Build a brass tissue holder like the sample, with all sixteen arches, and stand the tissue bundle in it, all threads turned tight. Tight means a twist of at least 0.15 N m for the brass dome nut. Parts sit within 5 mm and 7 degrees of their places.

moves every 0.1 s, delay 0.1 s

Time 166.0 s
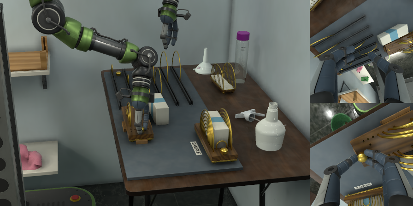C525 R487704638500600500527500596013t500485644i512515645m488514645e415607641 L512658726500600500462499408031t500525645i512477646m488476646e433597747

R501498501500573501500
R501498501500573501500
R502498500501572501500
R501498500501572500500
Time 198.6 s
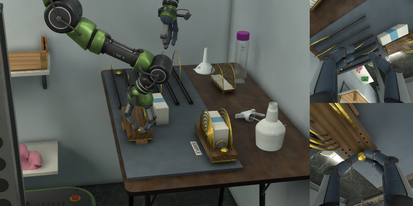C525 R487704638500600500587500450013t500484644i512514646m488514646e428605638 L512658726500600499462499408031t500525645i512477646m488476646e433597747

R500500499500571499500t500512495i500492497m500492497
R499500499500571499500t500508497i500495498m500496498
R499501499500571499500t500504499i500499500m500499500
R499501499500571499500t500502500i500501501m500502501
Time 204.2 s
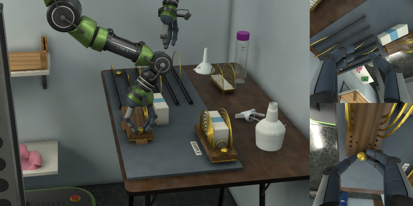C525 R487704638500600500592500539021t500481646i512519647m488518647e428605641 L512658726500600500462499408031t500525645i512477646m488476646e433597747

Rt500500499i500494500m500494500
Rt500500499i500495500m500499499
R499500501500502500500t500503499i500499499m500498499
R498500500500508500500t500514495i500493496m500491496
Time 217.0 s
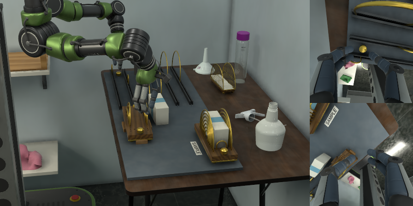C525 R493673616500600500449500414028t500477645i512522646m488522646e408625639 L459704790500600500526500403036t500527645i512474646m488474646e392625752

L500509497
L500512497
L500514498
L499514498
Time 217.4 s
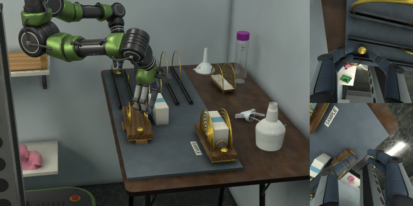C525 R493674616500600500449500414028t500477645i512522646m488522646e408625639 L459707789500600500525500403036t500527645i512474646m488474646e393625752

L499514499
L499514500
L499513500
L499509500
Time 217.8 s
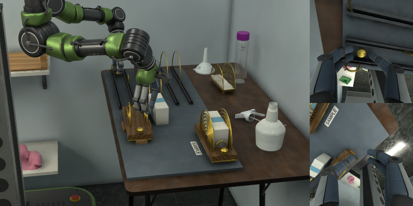C525 R493674616500600500449500414028t500477645i512522646m488522646e408625639 L459711789500600500525500403036t500527645i512474646m488474646e394625753

hold
hold
hold
Lt500497500i500503500m500504500
Lt500489500i500511500m500511500
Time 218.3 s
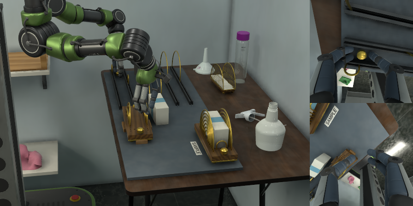C525 R493674616500600500449500414028t500477645i512522646m488522646e408625639 L459713789500600500526500403036t500527645i512474646m488474646e394625753

Lt500492500i500508500m500507500
Lt500497500i500502500m500502500
Lt500493498i500505499m500506499
L499500500t500489496i500509497m500509497
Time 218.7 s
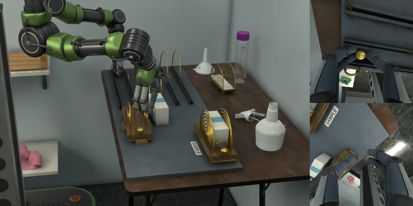C525 R493674616500600500449500414028t500477645i512522646m488522646e408625639 L459713789500600500526500403021t500519645i512481646m488481646e394625753

Lm500509497
Lt500491497m500510497
L500498500i500505499
L500491500t500495499i500502500m500508498
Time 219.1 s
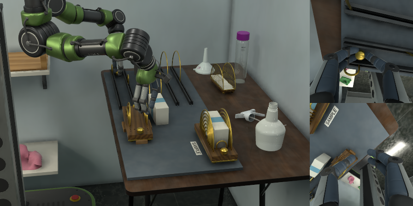C525 R493674616500600500449500414028t500477645i512522646m488522646e408625639 L459713789500600500526500403014t500515644i512485645m488483646e394625753

L500482499t500496499
L500469496
L500460490500499500500t500495498
L503461473500497500500
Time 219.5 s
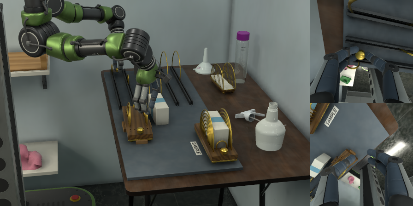C525 R493674616500600499449499414028t500477645i512522646m488522646e408625639 L460707788500600500526500403015t500516644i512485646m488483647e393625752

L506468454500494500500t500494498
L509478440500492500500t500493498i500504499m500509497
L510485433500491500500t500492497
L510490430499491500500i500505498m500510496
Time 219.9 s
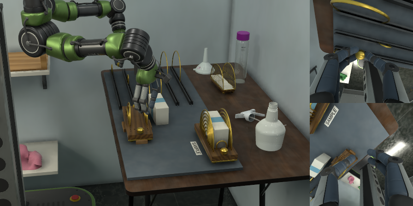C525 R493674616500600499449499414028t500477645i512522646m488522646e408625639 L462697774500600501532501405014t500516644i512485646m488483647e386625746

L510492430499491500500t500491497i500506498m500511496
L510493430499492499500
L511493430499492499500
L510493430499491499500
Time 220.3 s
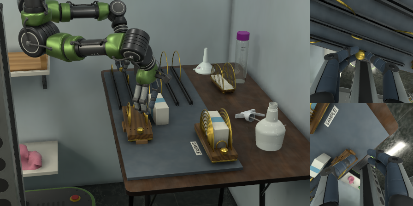C525 R493674615500600499449499414028t500477645i512522646m488522646e408625639 L466694752499600501541501409014t500515644i512486645m488483646e378625745

L511493430499491499500
L511493430499491499500
L511493429499491499500
L511493429499491499500
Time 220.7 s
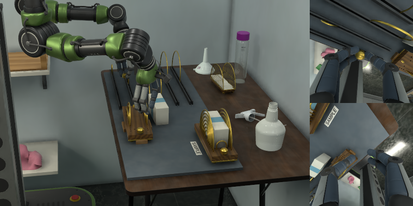C525 R493674615500600499449499414028t500477645i512522646m488522646e408625639 L471692729499600501549501413014t500515644i512486645m488483646e376625749

L511493429499491500500
L511493429499491500500
L511495430499491499500
L510505435499492499500
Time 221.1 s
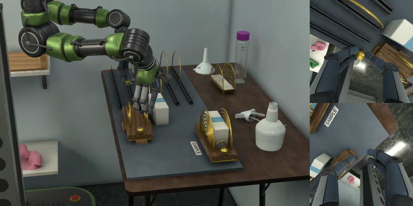C525 R493674615500600499449499414028t500477645i512522646m488522646e408625639 L475690706499600501558501419014t500515644i512486645m488483646e383625751

L508517444499493499500
L505528462
L502532480
L499525494
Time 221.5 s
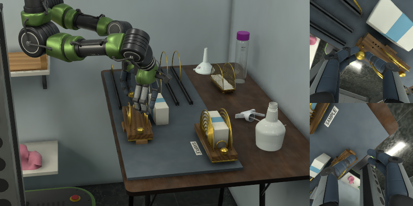C525 R493674615500600500449500414028t500477645i512522646m488522646e408625639 L478696689500600501564501423014t500515644i512486645m488483646e393625746

hold
Lt500493497i500503499
L499501501t500494498i500502500m500509497
hold
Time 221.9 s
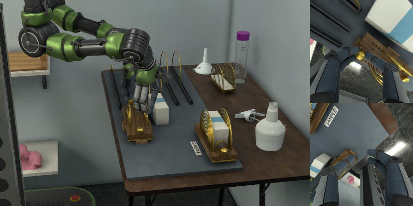C525 R493674615500600500449500414028t500477645i512522646m488522646e408625639 L478701688500600500564500423014t500516644i512486645m488483646e395625745

hold
L500500501
L502501502
L503502503
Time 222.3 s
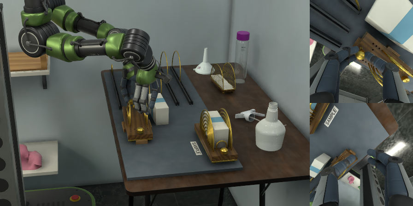C525 R493674615500600500449500414028t500477645i512522646m488522646e408625639 L479701688500600500564500423014t500516644i512486646m488483646e395625745

L503504503
L502505503
L501506502
L501506501
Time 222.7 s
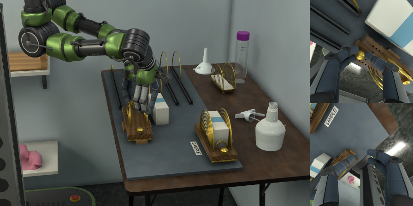C525 R493674615500600500449500414028t500477645i512522646m488522646e408625639 L480703689500600500564500423014t500516644i512486646m488483646e396625745

L499498500t500494498i500503499
hold
L498494500m500508498
Li500502499
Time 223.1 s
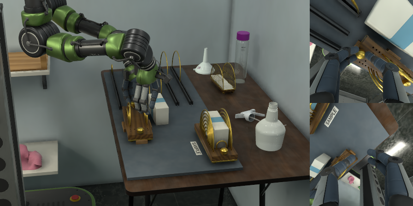C525 R494674615500600500449500414028t500477645i512522646m488522646e408625639 L480703689500600500564500423015t500517645i512486646m488483646e396625745

hold
hold
L500497501
L500495501
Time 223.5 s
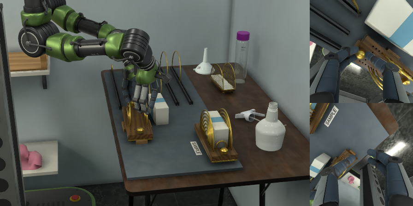C525 R493674615500600500449500414028t500477645i512522646m488522646e408625639 L480702689500600500564500423015t500516645i512485646m488483647e396625745

hold
hold
hold
hold
Lt500493498i500504499m500509497
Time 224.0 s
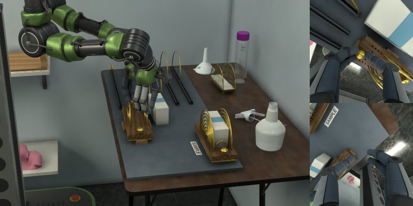C525 R493674615500600500449500414028t500477645i512522646m488522646e408625639 L480701689500600500564500423015t500516645i512485646m488483647e396625745

L499502500
L498504499
L498505499
L498506499
L498507500
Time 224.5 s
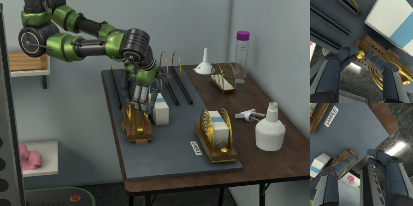C525 R493674615500600500449500414028t500477645i512522646m488522646e408625639 L480703689500600500564500423015t500516645i512486646m488483647e396625745

L498506500
L499498500
L498498500
hold
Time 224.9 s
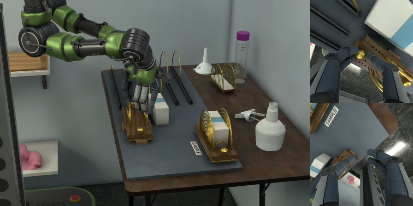C525 R493674616500600500450500414028t500477645i512522646m488522646e408625639 L480703689500600500564500423015t500516645i512485646m488484647e396625745

hold
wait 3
L498500500t500494498i500503498m500507497
L498502500
L498503500
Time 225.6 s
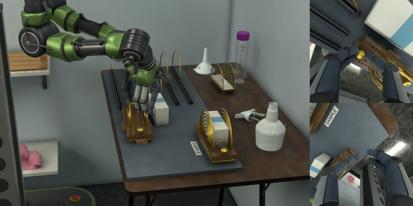C525 R493674615500600500449500414028t500477645i512522646m488522646e408625639 L480703689500600500564500423015t500516645i512485646m488484647e396625745

L498504500t500493497i500504498m500508497
L499499500t500491496i500506498m500510496
Lm500510497
Lt500491497
hold
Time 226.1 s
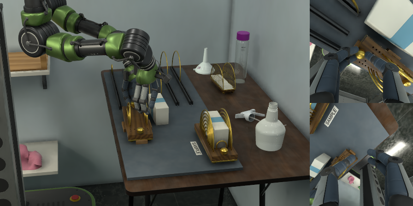C525 R493674615500600500449500414028t500477645i512522646m488522646e408625639 L480704689500600500564500423014t500516644i512485645m488484646e396625744

L498499500
hold
L498499500500502500500t500488495i500508497m500512495
L498499500500510500500t500487495i500509497m500513495
L498499500500520500500
L498499500500532500500t500486495
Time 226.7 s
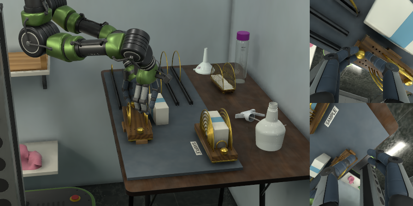C525 R493674615500600500449500414028t500477645i512522646m488522646e408625639 L480704689500600500560500420014t500516645i512486645m488484646e396625744

L498499500500543500500
L498499500499554500500
L498499500499563501500
L499499500499569501500t500488495i500507497m500511496
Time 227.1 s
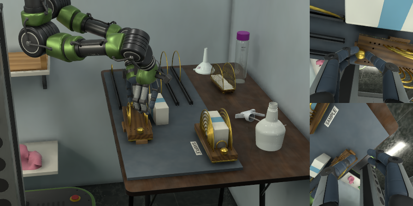C525 R493674615500600500449500414028t500477645i512522646m488522646e408625639 L480704689500600501516501401014t500516645i512486645m488484646e401625743

L499499500499571501500
L499499501499572501500t500490496i500505498m500509497
L499499501499573500500t500488495i500506498m500511496
L500499501500573500500t500487495i500507498
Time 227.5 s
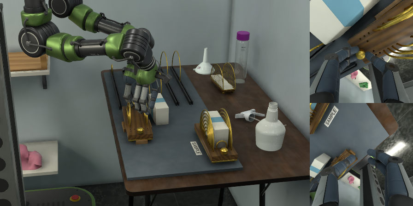C525 R493674615500600500449500414028t500477645i512522646m488522646e408625639 L479704689500600500441500419014t500516645i512486645m488484646e413622738

L500499501500573501500
L500499501501573501500
L501498501501573501500
L501498501501573500500i500506498
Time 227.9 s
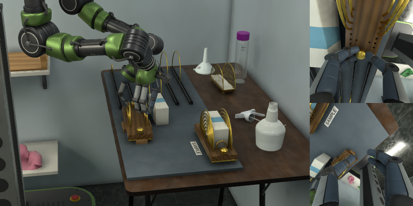C525 R493674615500600500449500414028t500477645i512522646m488522646e408625639 L479704689500600500401500488014t500516645i512487645m488485646e425616730

L501498500500573500500
L501499500500573500500
L501499500501573499500
L502499500501573499500
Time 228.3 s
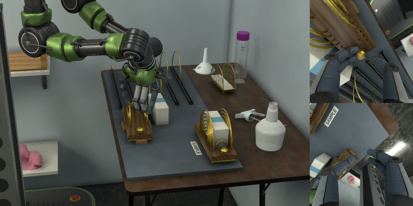C525 R493674615500600500450500414028t500477645i512522646m488522646e408625639 L479704689499600499423500564014t500517645i512487645m488485646e428613723

L502498499501573499500
L502498499500573499500t500488495i500505498m500509497
L502499499500574498500
L501499499500574498500
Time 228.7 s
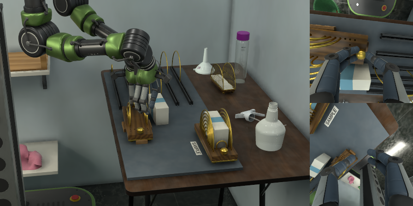C525 R493674615500600500450500414028t500477645i512522646m488522646e408625640 L479704689498600500493500600014t500517645i512487645m488485646e421616723

L501498498500574498500t500485494i500505498m500509497
L501498498499574498500
L501498498499574498500
L500498498499573498500
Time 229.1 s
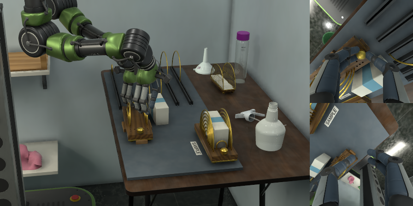C525 R493674616500600500449500414028t500477645i512522646m488522646e408625639 L479704690498600500568501574014t500517645i512487645m488485646e409622731

L500498498499570498500
L500498498499564498500
L500498498498557498500
L500498498498548498500
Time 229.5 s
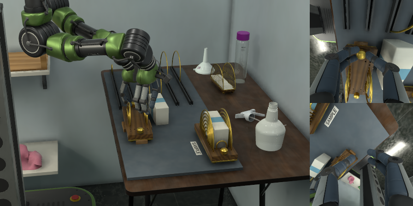C525 R494674616500600500449500414028t500477645i512522646m488522646e408625639 L479704690498600501600502507014t500517645i512487645m488485646e399624740

L499498498498538498500
L499498498498524498500
hold
hold
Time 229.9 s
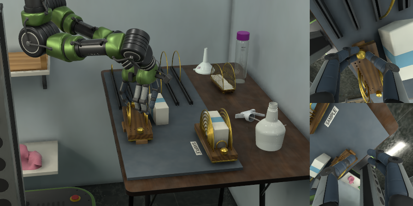C525 R493674615500600500449500414028t500477645i512522646m488522646e408625639 L480704690499600501595501467014t500517645i512487645m488485646e396625744

hold
hold
L499499500500500500500
hold
hold
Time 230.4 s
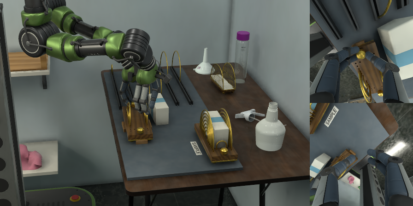C525 R493674615500600500449500414028t500477645i512522646m488522646e408625639 L480704690499600501594501465014t500517645i512487645m488485646e395625744

hold
hold
L499499501500500500500
hold
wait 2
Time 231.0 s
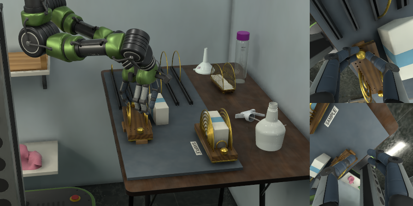C525 R493674615500600500449500414028t500477645i512522646m488522646e408625639 L480704690499600501594502465014t500517645i512487645m488485646e396625744

L498499499498489498500t500491497i500504499m500506498
L498498498498477498500t500498500i500501500m500501500
L498498498498461498500t500501500i500499500m500499500
L499498498499450499500t500502500i500497500m500497500
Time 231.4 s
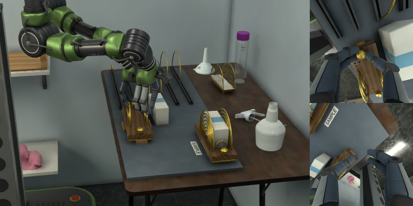C525 R493674615500600500449500414028t500477645i512522646m488522646e408625639 L480704690499600501596501474015t500518645i512487645m488484646e396625744

L500499498500439499500t500502499i500496500m500496500
L500499499500433499500t500501499
L501498499501430498500
L501498500501429499500
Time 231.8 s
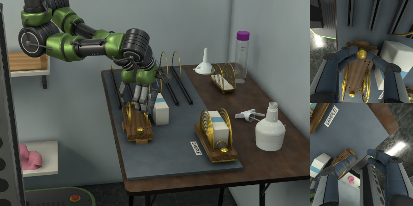C525 R493674615500600500449500414028t500477645i512522646m488522646e408625639 L479704689499600499594501534022t500521645i512483645m488481646e401624738

L500498500501428499500
L500498501501428500500
L500498501501428500500
L500498501501428500500
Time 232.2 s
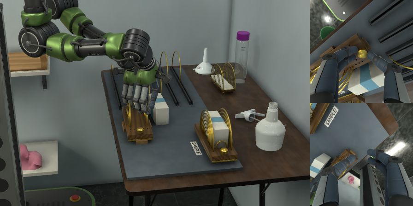C525 R493674615500600500449500414028t500477645i512522646m488522646e408625639 L479704689500600499541501591023t500522645i512482646m488480646e411620728

L499498501501428500500
L499498501501428501500
L499498501501429501500
L499499501500429501500
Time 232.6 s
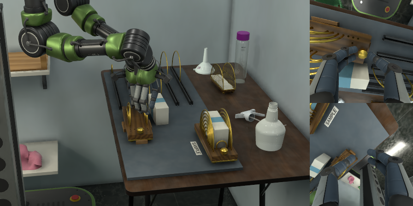C525 R493674615500600500449500414028t500477645i512522646m488522646e408625639 L480704689501600500462501592024t500522645i512482646m488480646e423615722

L500499502500429501500t500498500
L500499502500428501500
L499499502500428501500
L499499501500428500500t500497499
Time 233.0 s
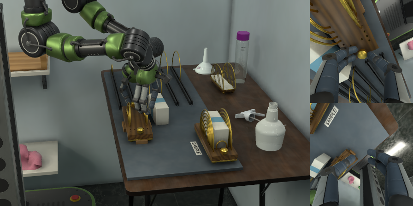C525 R493674615500600500449500414028t500477645i512522646m488522646e408625640 L480704689500600500407500537024t500522645i512482646m488480646e428613724

L498499501500428500500
L498499501499428500500
L498499501499428500500
L498499501499428501500
